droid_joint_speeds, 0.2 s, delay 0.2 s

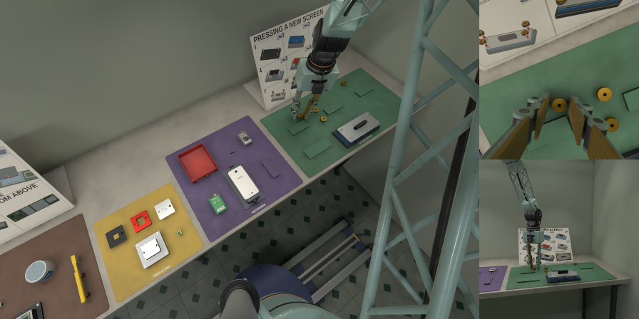R joints -45 50 100 0 31 -9, 593 571 28, 0 0 -100, 81 -58 0, 38. Torso joints 155. Base. Camera 19 260 742, 28 36 -89, 79 -61 0

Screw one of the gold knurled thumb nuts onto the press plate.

[0.00, 0.00, 0.00, 0.00, 0.00, 0.00, 0.90, 0.000, 0.000, 0.000, 0.00]
